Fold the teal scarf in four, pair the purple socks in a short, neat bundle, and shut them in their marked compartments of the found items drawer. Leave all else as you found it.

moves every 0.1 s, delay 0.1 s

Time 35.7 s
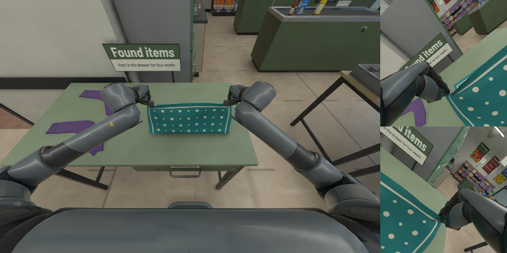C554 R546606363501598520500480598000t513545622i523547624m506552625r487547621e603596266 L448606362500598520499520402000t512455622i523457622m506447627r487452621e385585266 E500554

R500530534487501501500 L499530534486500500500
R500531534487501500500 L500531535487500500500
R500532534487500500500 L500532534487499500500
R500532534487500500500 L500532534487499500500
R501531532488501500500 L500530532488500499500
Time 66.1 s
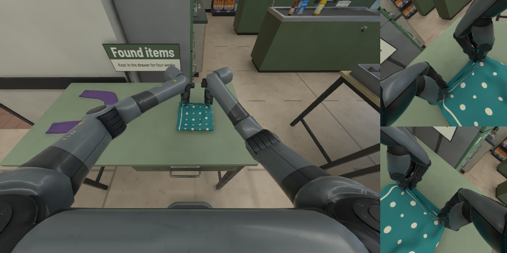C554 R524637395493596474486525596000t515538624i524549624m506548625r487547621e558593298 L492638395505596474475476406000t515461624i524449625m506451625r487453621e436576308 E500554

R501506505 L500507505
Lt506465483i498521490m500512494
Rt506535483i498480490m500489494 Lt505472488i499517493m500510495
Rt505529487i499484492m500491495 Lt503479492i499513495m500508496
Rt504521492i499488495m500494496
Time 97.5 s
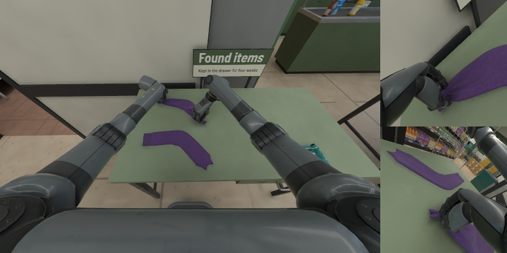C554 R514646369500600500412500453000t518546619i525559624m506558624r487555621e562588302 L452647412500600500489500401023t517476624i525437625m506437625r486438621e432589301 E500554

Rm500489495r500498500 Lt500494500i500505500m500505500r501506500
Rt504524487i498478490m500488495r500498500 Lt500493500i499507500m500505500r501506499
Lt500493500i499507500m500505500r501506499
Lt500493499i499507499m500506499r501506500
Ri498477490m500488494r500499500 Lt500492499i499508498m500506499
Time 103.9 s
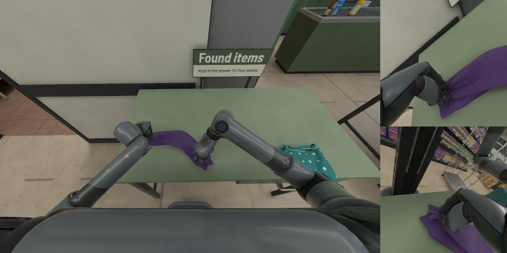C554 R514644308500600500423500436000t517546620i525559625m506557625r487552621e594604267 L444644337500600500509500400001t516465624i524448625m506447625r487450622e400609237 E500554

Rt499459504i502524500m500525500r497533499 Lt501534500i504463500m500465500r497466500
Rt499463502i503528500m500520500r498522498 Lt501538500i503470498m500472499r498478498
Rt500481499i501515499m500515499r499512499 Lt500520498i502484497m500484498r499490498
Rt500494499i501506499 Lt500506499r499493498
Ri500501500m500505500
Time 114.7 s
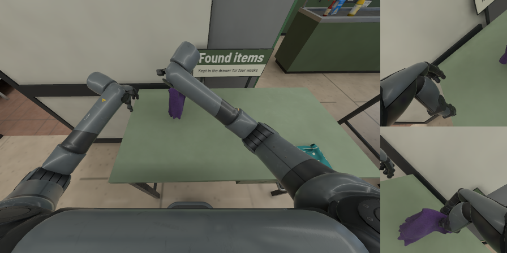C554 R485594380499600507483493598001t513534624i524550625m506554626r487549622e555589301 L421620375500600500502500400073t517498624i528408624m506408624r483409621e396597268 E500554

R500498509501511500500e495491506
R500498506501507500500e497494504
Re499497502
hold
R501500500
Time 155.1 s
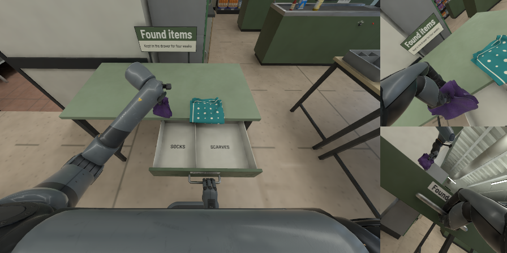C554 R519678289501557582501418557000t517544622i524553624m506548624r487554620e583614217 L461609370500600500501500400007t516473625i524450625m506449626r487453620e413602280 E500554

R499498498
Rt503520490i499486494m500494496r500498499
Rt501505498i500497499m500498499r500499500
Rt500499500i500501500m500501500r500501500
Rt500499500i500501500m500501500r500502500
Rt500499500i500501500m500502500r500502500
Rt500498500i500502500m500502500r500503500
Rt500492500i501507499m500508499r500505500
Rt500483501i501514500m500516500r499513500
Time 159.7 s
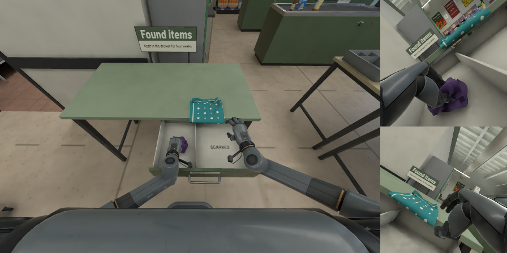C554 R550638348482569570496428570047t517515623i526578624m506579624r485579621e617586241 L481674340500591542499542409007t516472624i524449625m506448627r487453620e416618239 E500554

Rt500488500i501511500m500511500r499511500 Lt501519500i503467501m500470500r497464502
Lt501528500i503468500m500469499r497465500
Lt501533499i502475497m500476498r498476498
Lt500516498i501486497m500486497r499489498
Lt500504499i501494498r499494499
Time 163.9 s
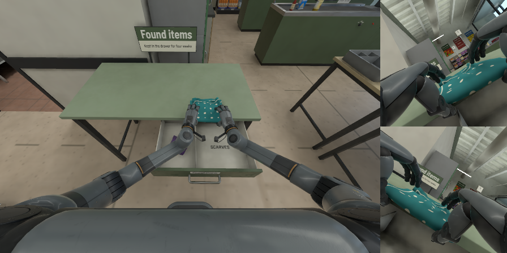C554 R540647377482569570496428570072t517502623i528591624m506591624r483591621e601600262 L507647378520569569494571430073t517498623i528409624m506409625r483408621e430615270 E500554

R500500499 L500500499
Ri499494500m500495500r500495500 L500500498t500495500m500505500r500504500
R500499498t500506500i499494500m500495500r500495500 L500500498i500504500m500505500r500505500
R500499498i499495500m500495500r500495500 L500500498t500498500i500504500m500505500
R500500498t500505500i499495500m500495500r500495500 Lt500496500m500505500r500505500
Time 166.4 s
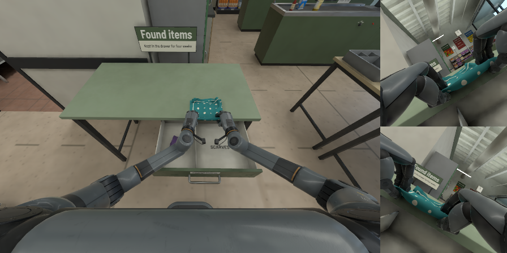C554 R540647373482569570496428570005t517533623i524555625m506554625r487553621e603599260 L507647374520569569494571430001t517468624i524450625m506449626r487448621e429616267 E500554

R500496500499500500500t500505500i499495500m500494500r500495500 L500496500499500500500t500492499m500503498
R500487503496500500500t500506500i499494499m500494499 L500486503497500500500t501491498i500503499m500505498
R500480505495499499500t500507500 L500478505495500501500t502477492i499512495m500509496
R500478505495499499500t501509497i500495498m500496497 L500476505494500501500t505465483i498520490m500512493
R500482504496500499500t503525490i499486494m500491495 L501480504496500501500t506460479i498524488m500513492
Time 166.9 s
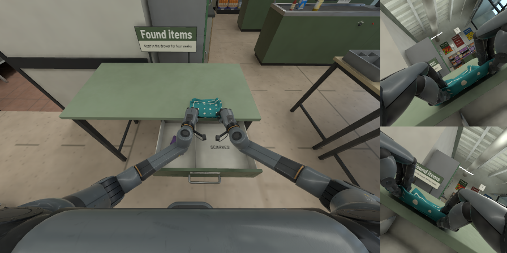C554 R540641374482573566495432573000t516534625i524551625m506550626r487548621e604598259 L507641375520573565493567426000t516465624i524450625m506451626r487452621e429616266 E500554

R500491502t505538482i498478490m500487493 L501490502
R500498501499500500500t506542478i498475487m500485492
L499500500500500500500t506460479i498524487
hold
hold
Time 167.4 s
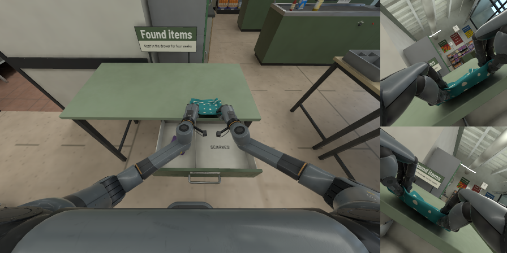C554 R540637375482575563495435576000t516535624i524550625m506552627r487548621e606596260 L507637375520575563493565425000t516465624i524450625m506451626r487452621e430616266 E500554

hold
R501489502497499499500 L500489502496500500500e497497507
R501477505493499499500 L500477505493501501500
R501468506490499499500 L501468505490501502500
R502466504488499498500 L503466503488501503500
R508465499487499497500e520447518 L508464499487502503500
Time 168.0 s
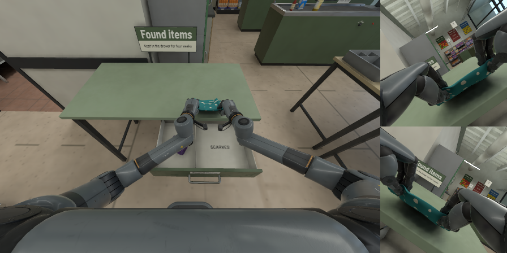C554 R540629376482581556493442581000t516536624i524550625m506552627r487548621e610588265 L507629377519581556492558419000t516464624i524450625m506451626r487452621e429614271 E500554

R514467494486499497500e520442511 L513466494487501503500
R520469488486499498500 L519469488486501503500
R523472484486499498500 L523471484486502503500
R525473483486499498500 L525472483487502503500e520484525
R524473483486498498500 L525474483487501503500e515476530
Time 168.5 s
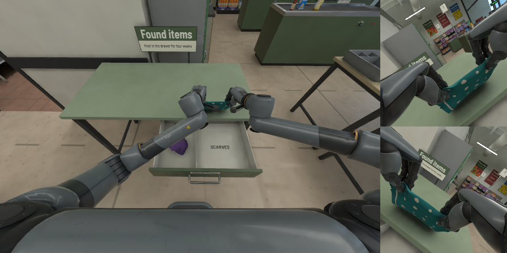C554 R548612371485593534489464593000t516536624i524550625m506552627r487548621e620559268 L515612372517593533486536408000t516464624i524450625m506451626r487452621e435607283 E500554

R524474483486498498500 L524474483487501503500e512470532
R523475484487499498500 L522475484487501503500e512468531
R519479486489499498500 L519478486489501502500e510471526
R514484490491499498500 L514484490492501501500e507477518
R508491495 L507491495495501501500e503486510
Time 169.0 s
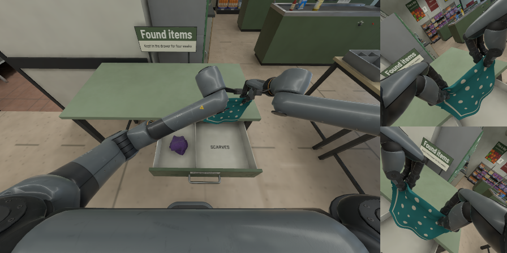C554 R560599362487598512485486598000t516536624i524550625m506552627r487548621e623537260 L528599362512599511483513402000t516464624i524450625m506451626r487452621e442592299 E500554

hold
hold
hold
hold
hold
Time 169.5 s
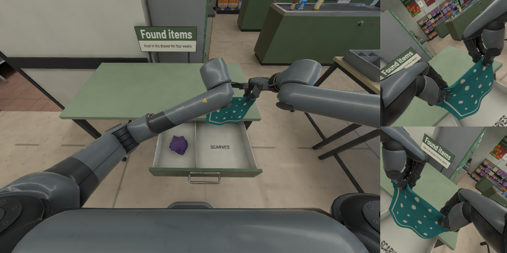C554 R562596360488599507485491598000t516536624i524550625m506552627r487548621e623535259 L530596361512599507482509402000t516464624i524450625m506451626r487452621e443589301 E500554

hold
hold
hold
hold
hold
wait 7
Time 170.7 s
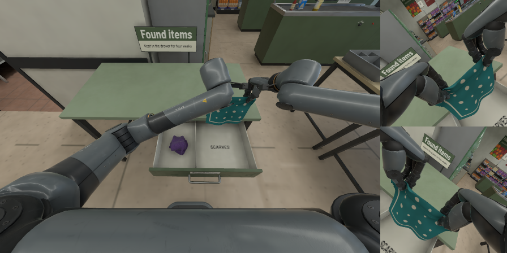C554 R562596360488599507485491598000t516536624i524550625m506552627r487548621e623535259 L530596361512599507482509402000t516464624i524450625m506451626r487452621e443589301 E500554

hold
hold
hold
hold
hold
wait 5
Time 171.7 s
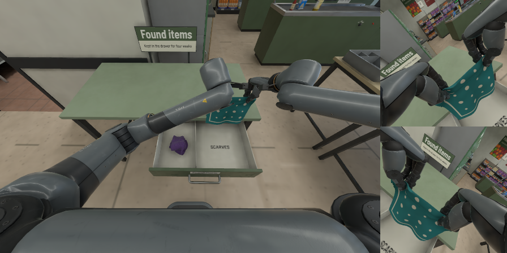C554 R562596360488599507485491598000t516536624i524550625m506552627r487548621e623535259 L530596361512599507482509402000t516464624i524450625m506451626r487452621e443589301 E500554

hold
hold
hold
R500511500 L499511501
R500524501 L499524502
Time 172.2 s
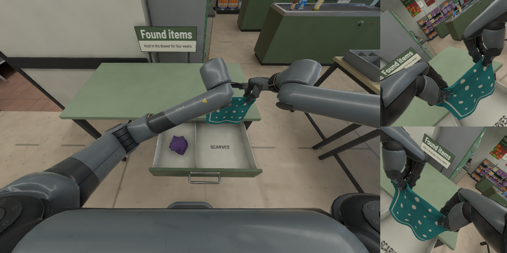C554 R562597361488599508485491598000t516536624i524550625m506552627r487548621e623535259 L530597361512599507482509402000t516464624i524450625m506451626r487452621e443589301 E500554

R500534502 L500534503
R501539503 L500539503
R501541503 L500542503
R500542502 L499542503
R500541499 L499542500e495510490
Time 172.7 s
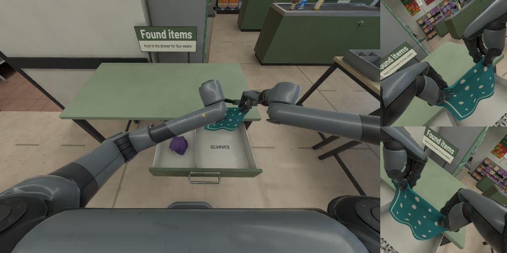C554 R562616362489599507485491598000t516536624i524550625m506552627r487548621e623544263 L530616362511599507482509402000t516464624i524450625m506451626r487452621e441595297 E500554

R500540496 L499542496e495510490
R500538491500500500500 L499539490e495512488
R500536485 L499537484e495514486
R500533478499500500500 L499534479499500500500e494514485
R500530475 L499531475e494514485
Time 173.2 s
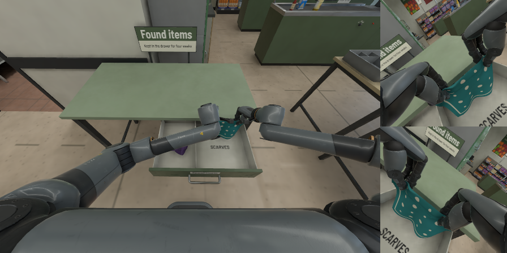C554 R562638357489599506485492598000t516536624i524550625m506552627r487548621e622556264 L530638357511599506482508402000t516464624i524450625m506451626r487452621e439601290 E500554

R499529474 L499529474499500500500e494513484
R499528474 L499529474e494512484
R500529474499500500500 L499529474499500500500
R500529474 L499529474
R499529473499500500500 L499529474499500500500
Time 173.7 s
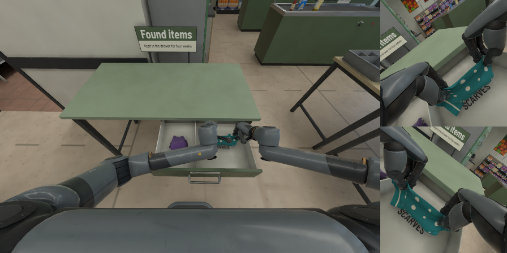C554 R562654343489599505485493599000t516536624i524550625m506552627r487548621e623564257 L530653343512599505482507402000t516464624i524450625m506451626r487452621e436608282 E500554

R500528474e499514487 L499529474
R500526475499500500500 L500527475498500500500
R500524477498500500500 L499524477
R500519480 L499518480498501500500
R499513483498499500500 L499514483498501501500
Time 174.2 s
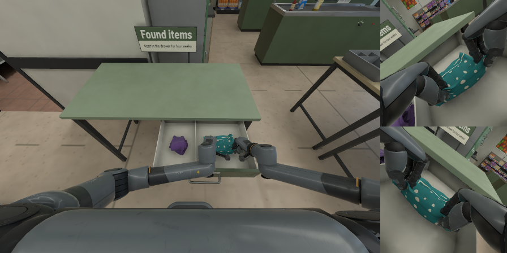C554 R562668330489599503485495599000t516536624i524550625m506552627r487548621e622572250 L529668330511599503482505402000t516464624i524450625m506451626r487452621e435614273 E500554

R500511485 L500511484498500501500e499502496
R500511485498500499500 L500510484498500500500
R500509485497500499500 L499509485498500500500
R500508485 L499509487498500501500
R500505491499500500500 L500505492
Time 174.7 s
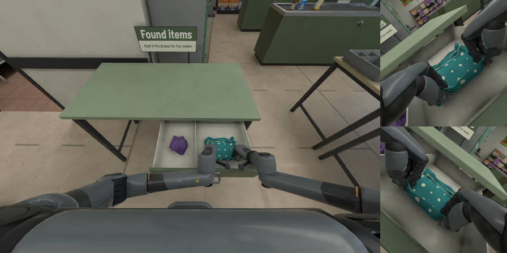C554 R562674321490599499484499599000t516536624i524550625m506552627r487548621e622574246 L529674321511599499482501402000t516464624i524450625m506451626r487452621e434615269 E500554

R500502497499500500500 L500502497499501500500
hold
hold
hold
hold
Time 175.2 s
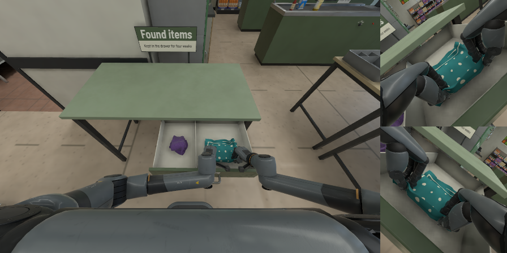C554 R562675319490599498484500599000t516536624i524550625m506552627r487548621e622575245 L529675320510599498481500402000t516464624i524450625m506451626r487452621e434616268 E500554

Rt505533485i499483492m500489493r500503500 Lt505468485i499518491m500508494r500497500
Rt502512495i500502499m500504498r499508500 Lt502488495i500500499m500494498r499489501
Rt501493499i501514500m500514498r498518501 Lt501507499i501491499m500486500r499485500
Rt501488500i502517500m500516500r499514500 Lt501512500i502483500m500482500r499484500
Rt500484501i502516499m500513499 Lt500515501i502481500m500485500
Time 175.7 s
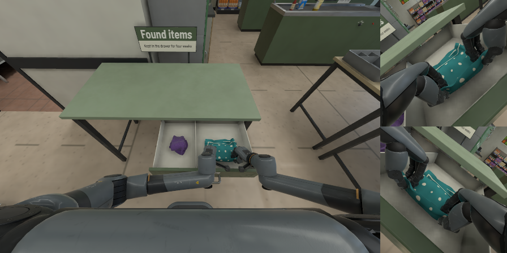C554 R562675320490599498484500599007t517536622i524558625m506560625r486560621e622575245 L529675320510599498481500402005t517464622i524445624m506441625r486441621e434616268 E500554

Rt500492501i501507500m500505500r499506500 Lt500508501i501489500m500493500r499494500
Rt500498500i500501500 Lt500502500i500498500m500499500
R500499500m500499500r500503500 L500499500
R500492500 L500491499t500499500
R500483499 L500482499
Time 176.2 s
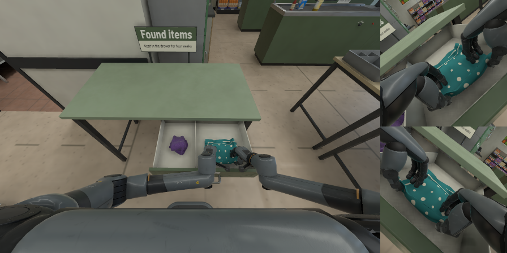C554 R562674319490599498484500599027t517525623i525568625m506568625r486568621e622574245 L529674320510599498481500402027t517475623i525432625m506432625r486432621e434616268 E500554

R499476499 L500476499
R499474499501500500500 L500474500
R500474499503500501500 L500473503e498496508
R500475499506501501500 L500472506
R500478500511501502500 L500467513
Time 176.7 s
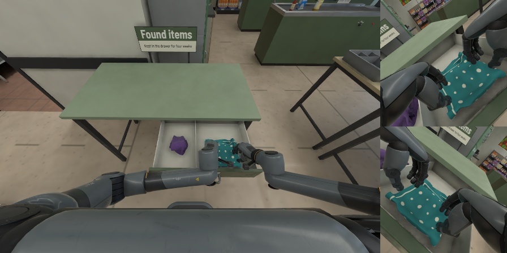C554 R562661319489599502484496599026t517525623i525568625m506568625r486568621e625565244 L529661321510599498481500402026t517475624i525432625m506432625r486432621e432615270 E500554

R500481500515501503500e500500478 L499460520
R500483500517502503500e499504475 L489461522
R500483500518502503500 L476465522
R500484499518502503500 L462476517
R500485496517503502500 L452487511e462493494
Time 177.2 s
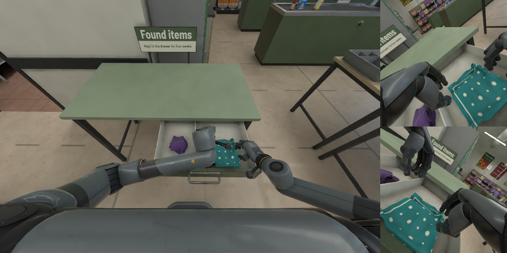C554 R562650320485594531488467594026t517525623i525568625m506568625r486568621e625565231 L522642331510599498481500402026t517475624i525432625m506432625r486432621e429611276 E500554

R498490483517505500500 L448493508e457492489
R496496468516506499500 L448494507e458490486
R495502456514507498500 L448494507e459487483
R494507450512509496500 L449494507e461484482
R494514450512509496500 L450495507e463482482
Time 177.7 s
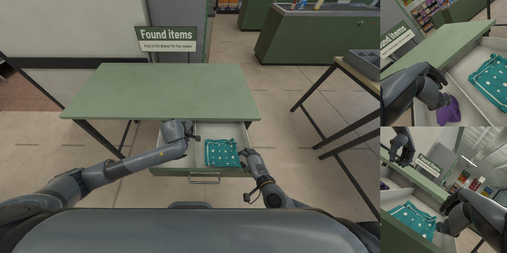C554 R561647306491581558496442581026t517525623i525568625m506568625r486568621e622568216 L494637335511599498481500402026t517475624i525432625m506432625r486432621e407606270 E500554

R494523453512507497500 L451495507e466480482
R496533463512505498500 L460496506
R498541474511503499500 L471497505
R499538484508501499500 L485499503
R499529490505500500500 L495500501
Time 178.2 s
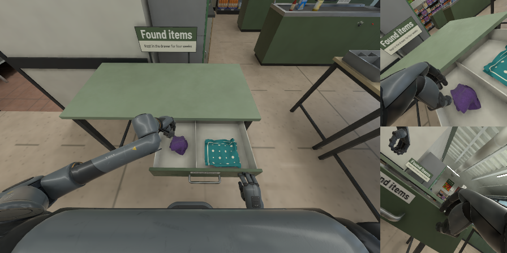C554 R559662287501567575501425567026t517525623i525568625m506568625r486568621e611582204 L473635339511599498481500402026t517475624i525432625m506432625r486432621e391596261 E500554

R500516495
R500506498
hold
hold
R500506507
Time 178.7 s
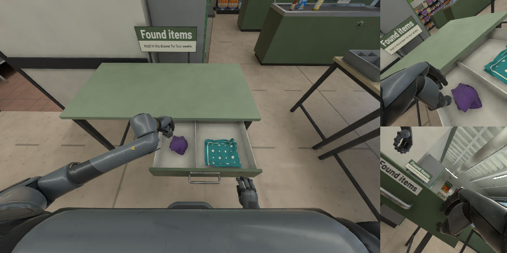C554 R559668285501564577501423564026t517525623i525568625m506568625r486568621e607589204 L472635339510599498481500402026t517475624i525432625m506432625r486432621e390596260 E500554

R500513514
R500515518
R500514520
R500510526
R501506535
